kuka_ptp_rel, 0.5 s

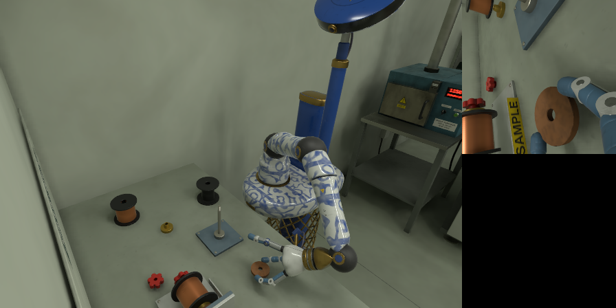R joints -63 59 -1 70 -46 93 -32, 435 327 63, 42 -76 -50, -10 51 -86, 97, tips 0 -90 144, 26 14 150, -44 24 147. Torso joints 522. Base. Camera 888 740 796, -53 -69 -49, -80 61 2

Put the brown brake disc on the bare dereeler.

PTP_REL {A1 3.34, A2 -16.00, A3 -1.52, A4 19.31, A5 -2.36, A6 -5.25, A7 -0.31}
GRIP(81.6)
